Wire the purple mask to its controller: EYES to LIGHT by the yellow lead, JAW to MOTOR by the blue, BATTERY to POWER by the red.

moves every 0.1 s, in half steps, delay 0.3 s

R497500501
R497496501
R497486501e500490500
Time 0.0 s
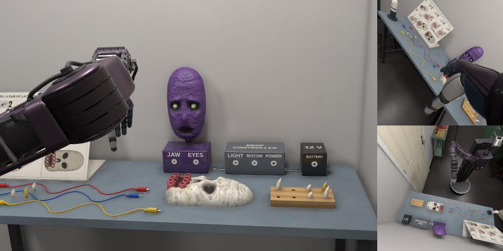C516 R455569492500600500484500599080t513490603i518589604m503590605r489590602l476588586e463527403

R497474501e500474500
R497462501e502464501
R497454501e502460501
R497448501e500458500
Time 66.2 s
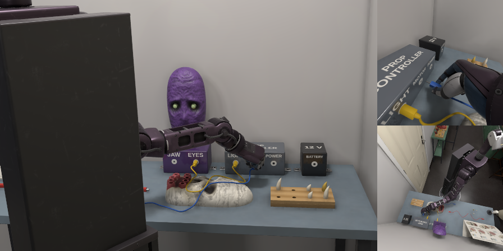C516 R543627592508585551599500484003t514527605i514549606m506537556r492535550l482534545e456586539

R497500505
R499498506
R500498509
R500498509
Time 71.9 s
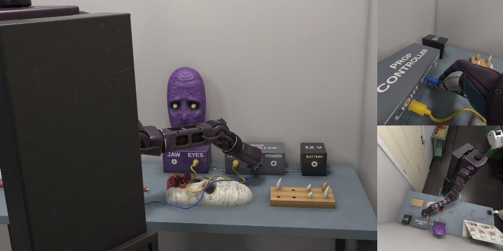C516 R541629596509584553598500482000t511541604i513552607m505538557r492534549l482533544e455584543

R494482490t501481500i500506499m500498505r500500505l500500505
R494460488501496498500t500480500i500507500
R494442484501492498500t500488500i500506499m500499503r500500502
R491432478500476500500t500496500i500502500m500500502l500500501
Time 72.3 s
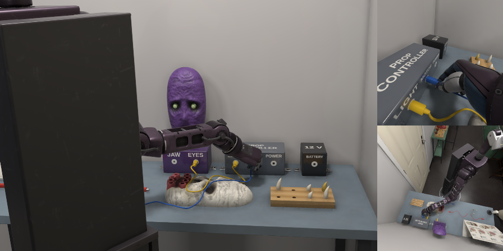C516 R541628595509584553599500483000t513535604i513553605m505537558r492533552l482533547e454586541

R486432473500458500500
R475446468500446500500t500501500
R467466462500442500500i500499500
R463482462500442500500
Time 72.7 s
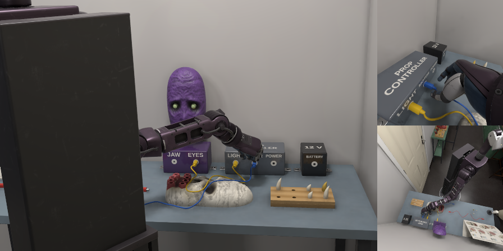C516 R539618592506584554600500490015t513520604i513559605m505536562r492533555l482533549e454587537

R463490462502442501500
R463496465501444503500
R465498466499444502500
R464500468500444500500e550482431
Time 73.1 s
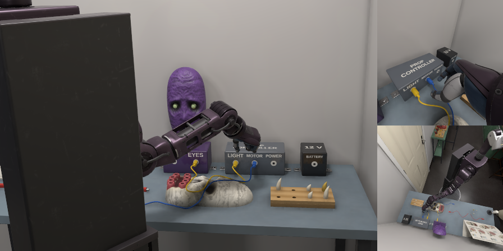C516 R533610585485584552596499529014t513520604i513559605m505536563r492534555l482533550e462590520

R464502468502444501500e557472425
R463502467501444503500e564462426
R463502467499444502500e563456437
R461504466500444500500e559454446
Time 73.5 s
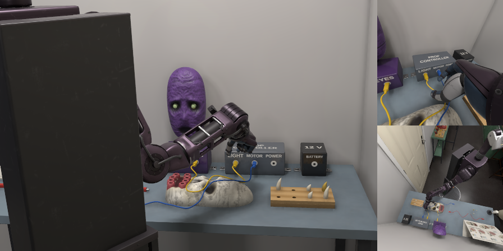C516 R525610578466584542577499564014t513520604i513559605m505536563r492534555l482533550e470588505

R459504465502446501500e554454457
R455504463499446502500e548454463
R454504461499448502500e545456470
R457504464500456500500e534462474
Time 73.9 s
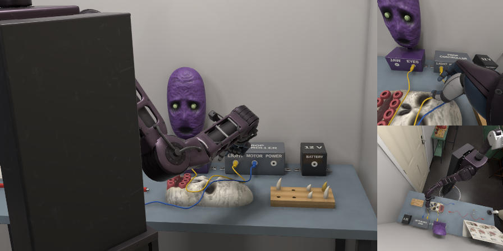C516 R517610571452584525545500589014t513520604i513559605m505536563r492534555l482533550e482580491

R465504470500468500500e525468479
R476502480500482500500e518478486
R485500489499492502500e512484493
R491500496499496502500e508492497
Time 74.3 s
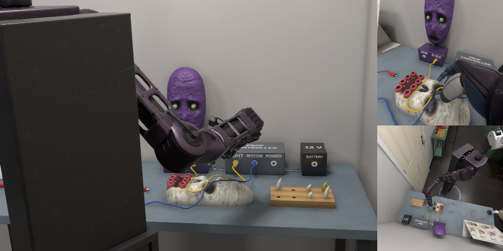C516 R508611563446584506511500599014t513520604i513559605m505536563r492534555l482533550e491572484

R496500498
hold
hold
hold
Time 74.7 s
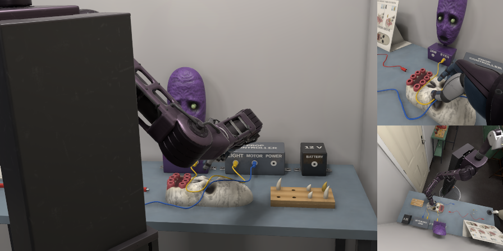C516 R504612560445584501502500600014t513520604i513559605m505536563r492534555l482533550e493568482

hold
hold
R496500503
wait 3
B502502499
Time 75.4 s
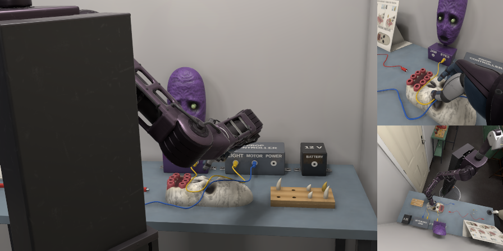C516 R504612560445584501502500600014t513520604i513559605m505536563r492534555l482533550e493568482

B509507495
R494498499 B518514489
B527521484
B535528480
B541533476
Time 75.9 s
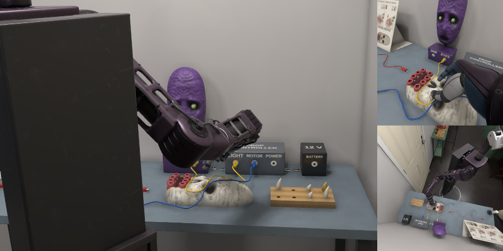C516 R503612560445583502503500600014t513520604i513559605m505536563r492534555l482533550e488568481

B546536473
B549538472
B550539471
B550539471
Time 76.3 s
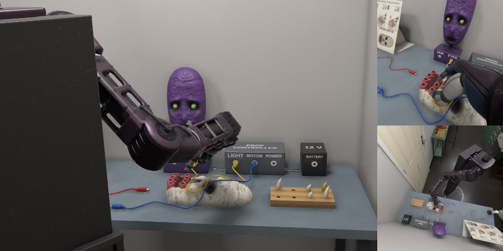C516 R490612558445584505508500600014t513520604i513559605m505536563r492534555l482533550e473568480

B547536473
B542533475
B537529478
B528523483
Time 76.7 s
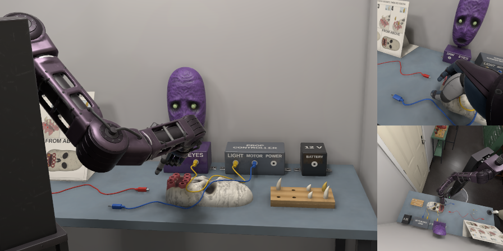C516 R467612556446584510518500598014t513520604i513559605m505536563r492534555l482533550e441568480

B520516488
B511509494
hold
hold
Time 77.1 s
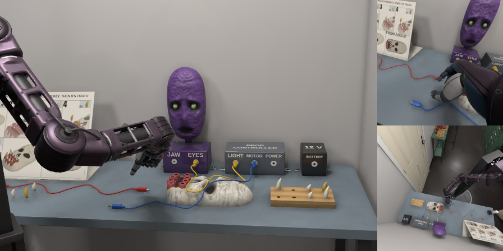C516 R454612556447584513524500597014t513520604i513559605m505536563r492534555l482533550e425568482

hold
hold
hold
hold
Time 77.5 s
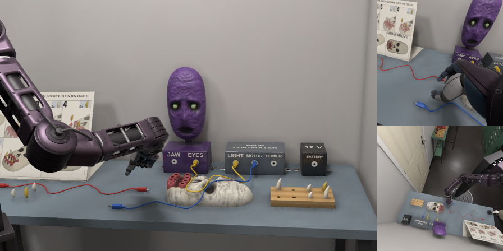C516 R453612556447584514525500597014t513520604i513559605m505536563r492534555l482533550e424568482

hold
hold
R499526497
R502552496
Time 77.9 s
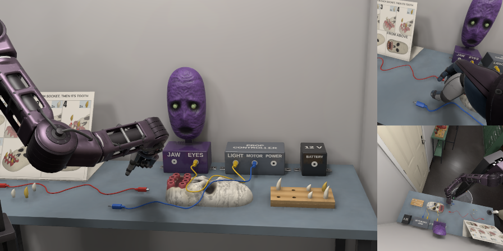C516 R453612556447584514525500597014t513520604i513559605m505536563r492534555l482533550e424568482

R503566495
R504560495
R500538496
R498514499
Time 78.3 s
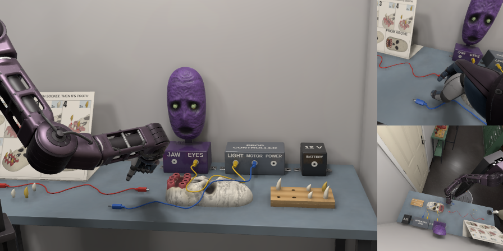C516 R453619555447584514525500597014t513520604i513559605m505536563r492534555l482533550e423571485

hold
hold
R482504496500502500500
R466510493
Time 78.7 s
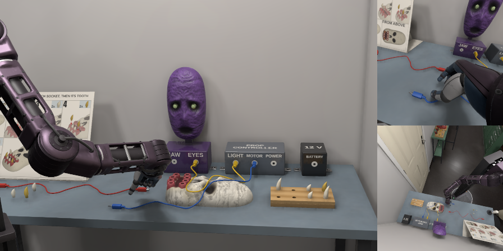C516 R454626555447584514525500597014t513520604i513559605m505536563r492534555l482533550e422573487

R450518489500502500500
R445526490499504497500
R457532493
R476534500
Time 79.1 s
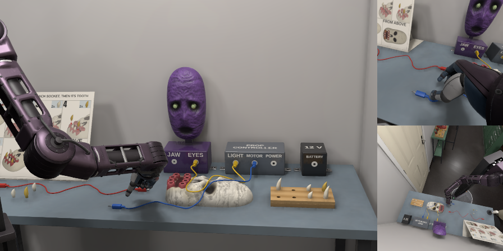C516 R451627554447583514525500597014t513520604i513559605m505536563r492534555l482533550e420573485

R488532501
R495526502
R497514501
R497506501500500500500
